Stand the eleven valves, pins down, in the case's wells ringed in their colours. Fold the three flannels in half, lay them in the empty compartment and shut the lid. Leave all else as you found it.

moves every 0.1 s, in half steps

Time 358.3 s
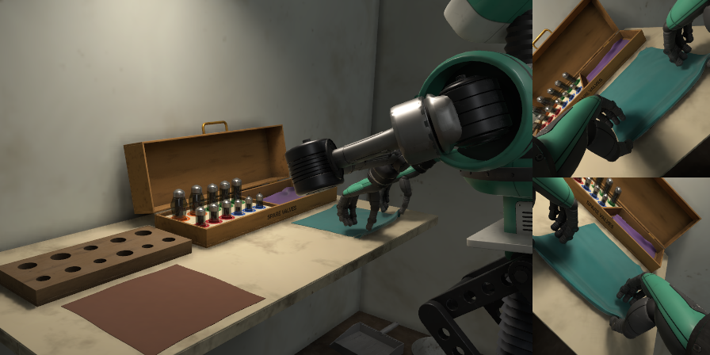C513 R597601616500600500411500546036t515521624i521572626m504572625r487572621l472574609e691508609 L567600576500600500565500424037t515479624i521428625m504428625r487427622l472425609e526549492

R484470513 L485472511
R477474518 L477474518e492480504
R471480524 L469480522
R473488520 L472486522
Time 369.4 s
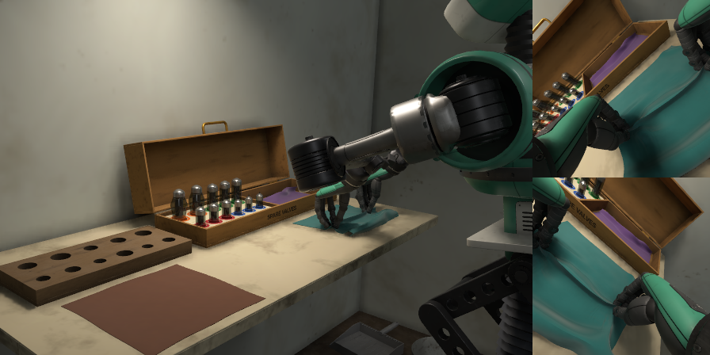C513 R581606629499600501416498554000t516540625i522553626m504552626r487547622l473549609e668504614 L551605590499600501571502430000t515463625i522450625m504449626r488453622l472451609e528548496

R501502498t501521492 L501502498
hold
Lm500506497
R504500498 L500500497
hold
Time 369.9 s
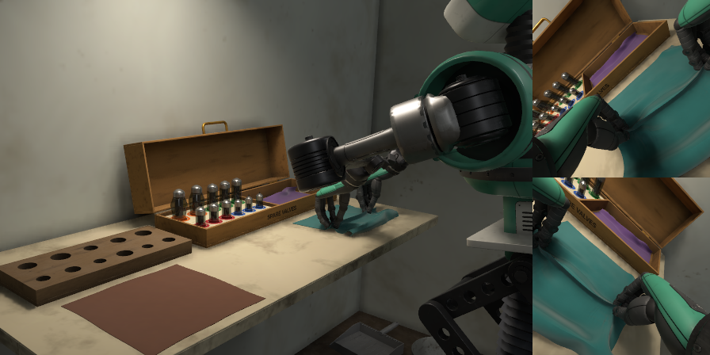C513 R581606629499600501416498554000t516540625i522553626m504552626r487547622l473549609e669504614 L551605589499600501571501430000t515463625i520450625m504450626r488453622l472451609e528548496

R501502498
hold
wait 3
R501494498 L501494498
R501488498 L501488498
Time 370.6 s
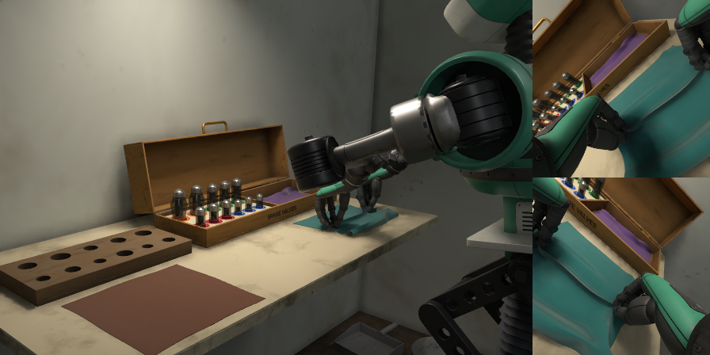C513 R582605628499600501416499554000t517541625i522553626m504551626r487547622l473549609e669504614 L551604589499600501571501430000t515463625i520450625m504450626r488453622l472451609e528548496

R501482498 L500482500
R501480498 L500480500
R503474500 L501474498
R502470501 L503468500
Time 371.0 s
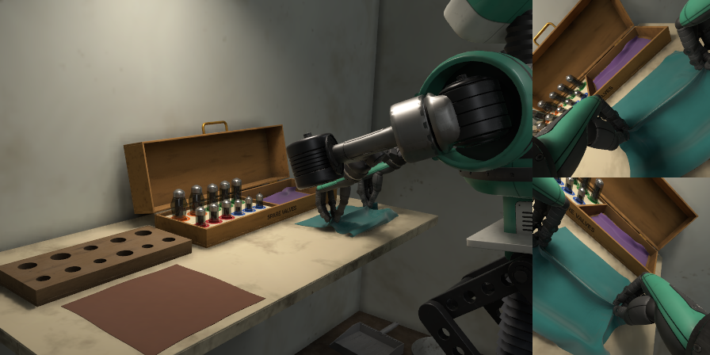C513 R582600628499600501416499554000t517541625i522553626m504551626r487547622l473549609e670501613 L551600589499600501571501430000t515463625i520450625m504450626r488453622l472451609e527547496

R501466498 L503464500
R501466498 L501466498
R501470498 L501470498
R501476498 L500476500e495484504
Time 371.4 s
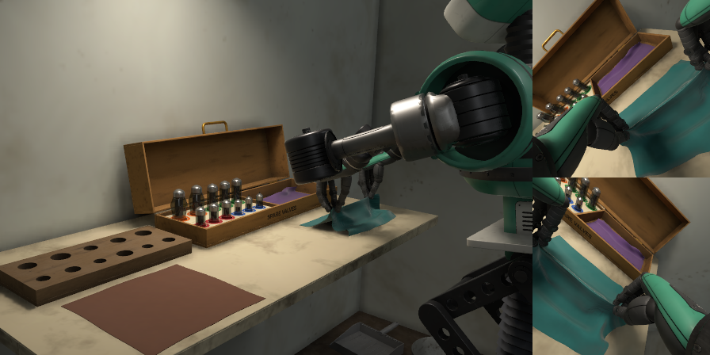C513 R582594628499600501416499554000t517541625i522553626m504551626r487547622l473549609e672497612 L551593589499600501571501430000t515463625i520450625m504450626r488453622l472451609e526545496

hold
L501496498
R502500501
hold
hold
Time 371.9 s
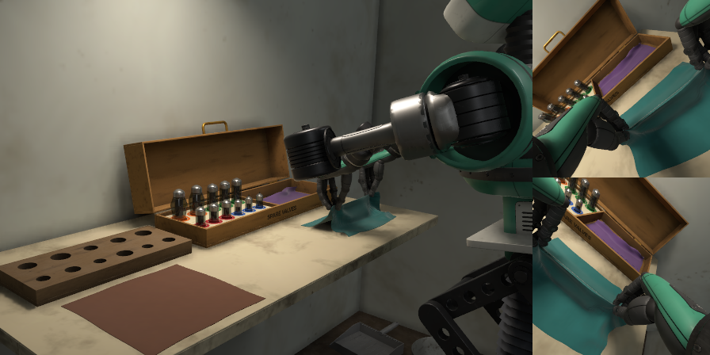C513 R582593628499600500416499554000t517541625i522553626m504551626r487547622l473549609e673495611 L551592589499600501571501430000t515463625i520450625m504450626r488453622l472451609e526543496

L500500500
hold
R498492499 L500492500
R498482499 L500482497
R500470497 L498470496
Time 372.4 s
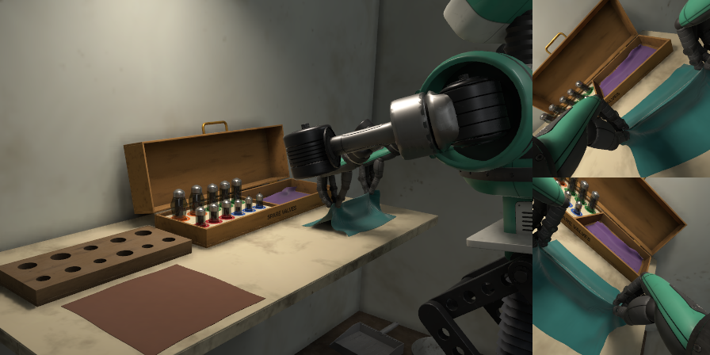C513 R582590628499600500416499554000t517541625i522553626m504551626r487547622l473549609e673494611 L551590588499600501571501430000t515463625i520450625m504450626r488453622l472451609e526543496

R500462497 L496462495
R498458496 L496458495498500499500
R498460496 L497458493
R500460497501500498500 L497458493
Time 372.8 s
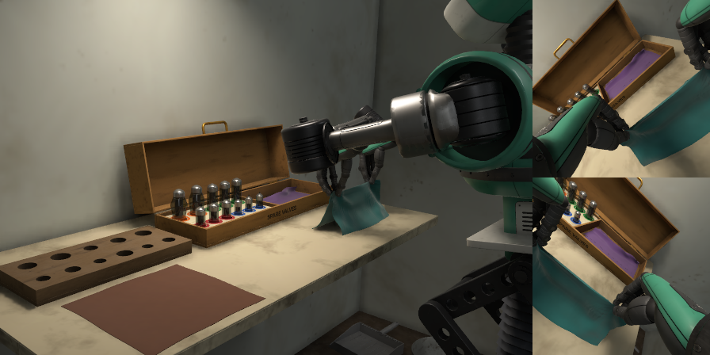C513 R581582627499600500416499554000t517541625i522553626m504551626r487547622l473549609e675490608 L551581587500600500571501430000t515463625i520450625m504450626r488453622l472451609e524540496

R500458497 L498458496
R498458496 L499458494e494476501
R498458496 L499456494
R498458499498500499500 L497458493
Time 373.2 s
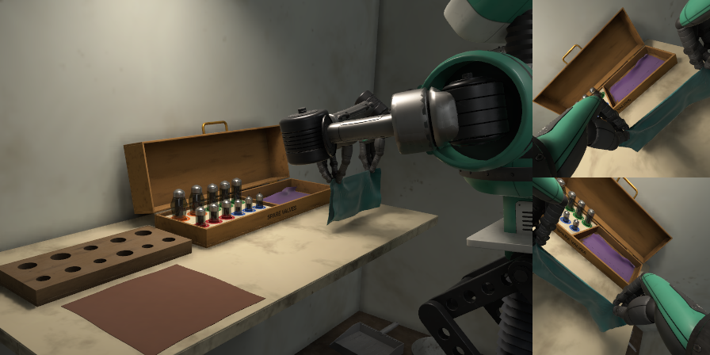C513 R581573626499600501416499553000t517541625i522553626m504551626r487547622l473549609e676485606 L551572586500600500571501429000t515463625i520450625m504450626r488453622l472451609e523535496

R498460499 L496458495
R498464499 L496464495
R500474497 L498474496
R501486498 L500486497
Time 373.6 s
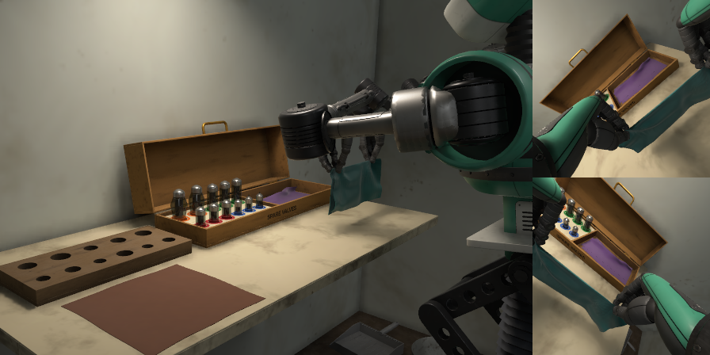C513 R581567626499600500415500553000t517541625i522553626m504551626r487547622l473549609e678482604 L550566585500600500571500430000t515463625i520450625m504450626r488453622l472451609e523533496

R500494500
hold
R502500501501500498500
hold
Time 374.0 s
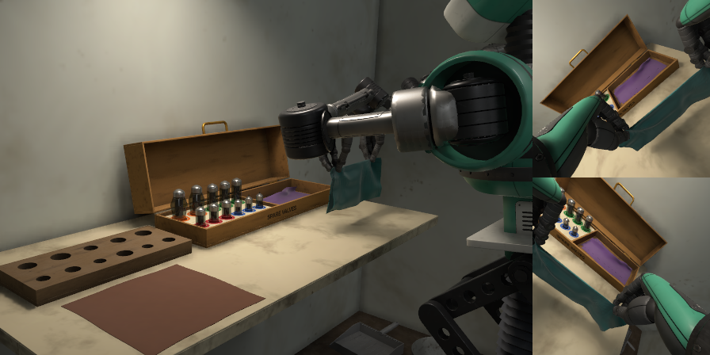C513 R581566626500600500415500553000t517541625i522553626m504551626r487547622l473549609e678482604 L550566585500600500571500429000t515463625i520450625m504450626r488453622l472451609e523533496

R500500500
hold
B504500500
B511500500
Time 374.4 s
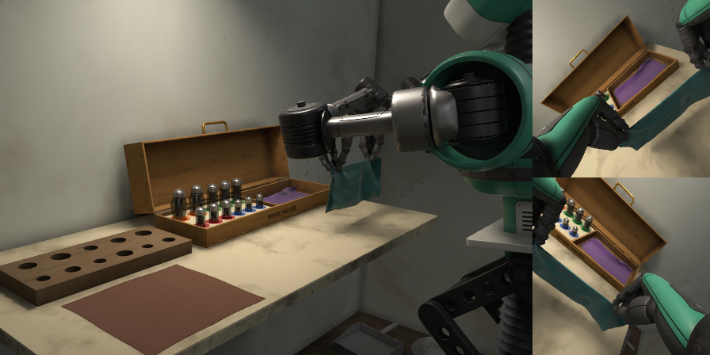C513 R580566626500600500416500553000t517541625i522553626m504551626r487547622l473549609e677482604 L550565586499600500571501429000t515463625i520450625m504450626r488453622l472451609e522533496

B519500500
B525500500
L495502504 B531500500
B534500500
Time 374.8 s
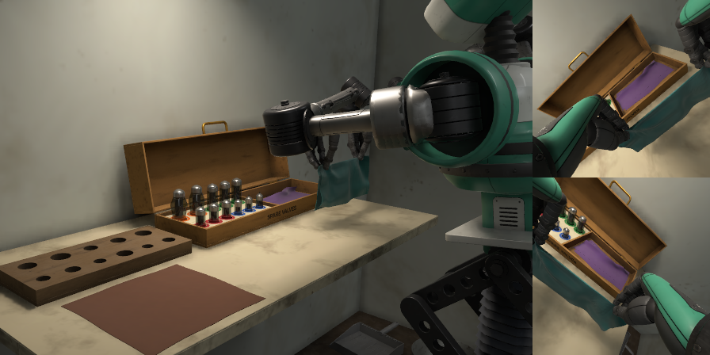C513 R572566634500600500416500553000t517541625i522553626m504551626r487547622l473549609e670482611 L541565594500600500571500429000t515463625i520450625m504450626r488453622l472451609e515533503

B536500500
B537500500
B537500500
B534500500
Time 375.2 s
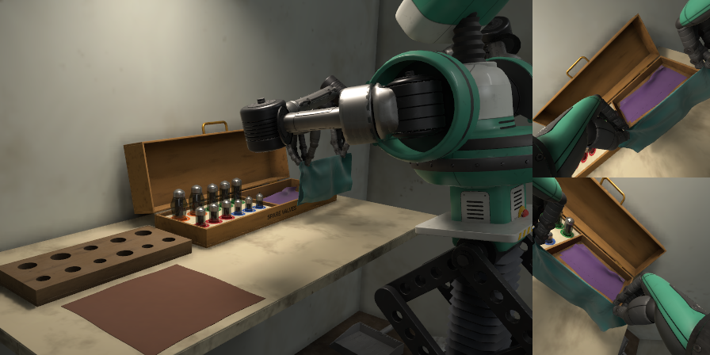C513 R560566645500600500416500553000t517541625i522553626m504551626r487547622l473549609e659482621 L530566604500600500571500429000t515463625i520450625m504450626r488453622l472451609e504532513

B529500500
B524500500
B518500500
B510500500
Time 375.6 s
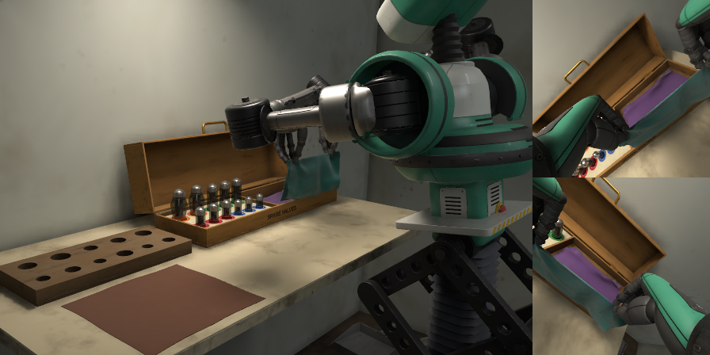C513 R553566651500600500416500553000t517541625i522553626m504551626r487547622l473549609e651482628 L523566611500600500571500429000t515463625i520450625m504450626r488453622l472451609e496532521

hold
hold
hold
hold
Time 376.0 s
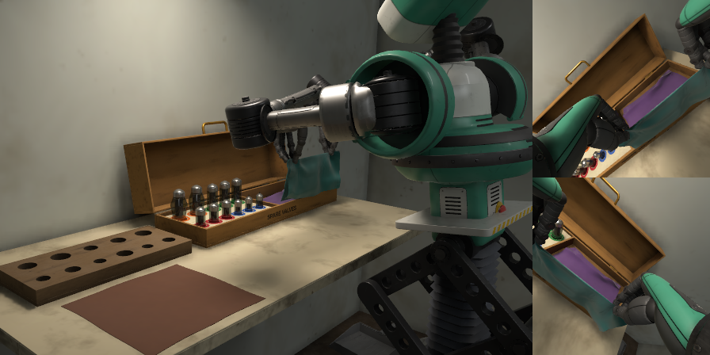C513 R554566651500600500416500553000t517541625i522553626m504551626r487547622l473549609e651482629 L523565610500600500571501429000t515463625i520450625m504450626r488453622l472451609e495532521

hold
hold
hold
R501498498 L501498498
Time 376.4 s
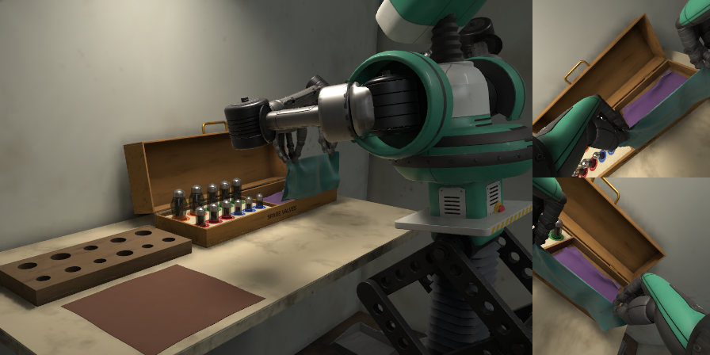C513 R553566651500600500416500553000t517541625i522553626m504551626r487547622l473549609e651482629 L523566611500600500571500429000t515463625i520450625m504450626r488453622l472451609e495532521

hold
hold
hold
hold
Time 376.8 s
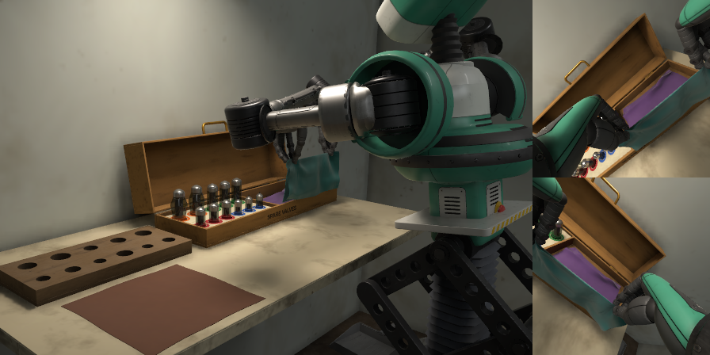C513 R553566651500600500416500553000t517541625i522553626m504551626r487547622l473549609e651482629 L523566611500600500571500429000t515463625i520450625m504450626r488453622l472451609e495532521

hold
hold
hold
hold
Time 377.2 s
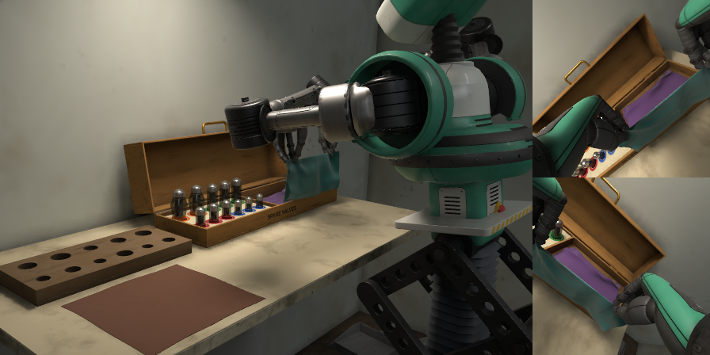C513 R553566651500600500416500553000t517541625i522553626m504551626r487547622l473549609e651482629 L523566611500600500571500429000t515463625i520450625m504450626r488453622l472451609e495532521

hold
hold
hold
R494502505 L492502504
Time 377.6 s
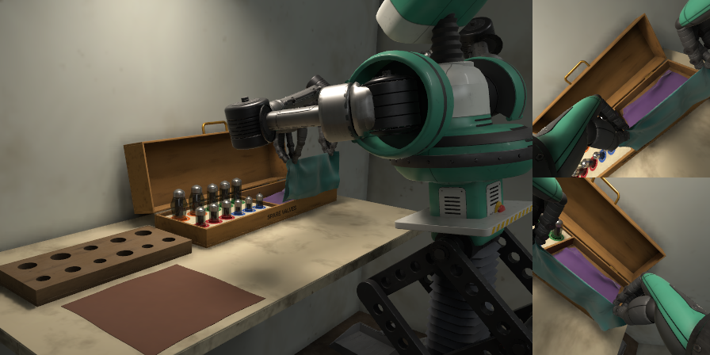C513 R553566651500600500416500553000t517541625i522553626m504551626r487547622l473549609e651482629 L523566611500600500571500429000t515463625i520450625m504450626r488453622l472451609e495532521

R485504511 L485506511
R480506515 L480508515
R480508518 L478508517
R481512516 L481512513
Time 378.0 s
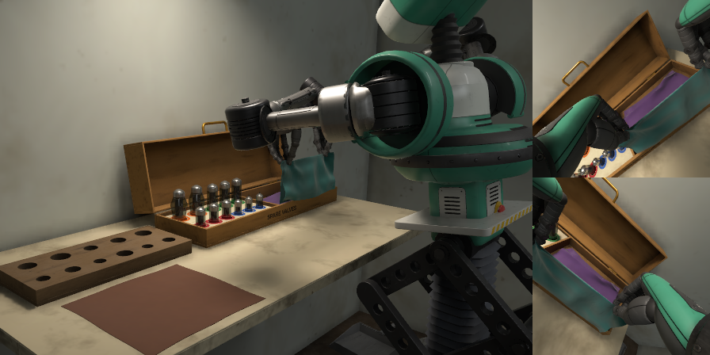C513 R549568654501600500416500553000t517541625i522553626m504551626r487547622l473549609e646482630 L519567614500600500571500429000t515463625i520450625m504450626r488453622l472451609e496533522

R484516513 L484516513
R489520509 L487520508
R494524505 L492524504
R495526504 L493526503
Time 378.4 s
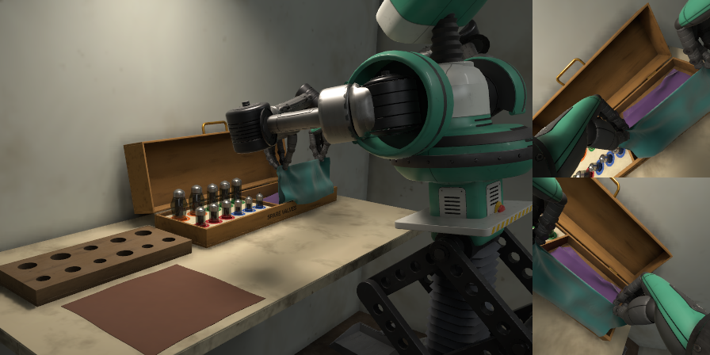C513 R547573656500600500415500553000t517541625i522553626m504551626r487547622l473549609e641483631 L517572616500600500571500429000t515463625i520450625m504450626r488453622l472451609e496535522

R495526504 L493526503
R490524507e489520512 L491526506
R486522512e491528516 L487524511
R482522514 L482522514
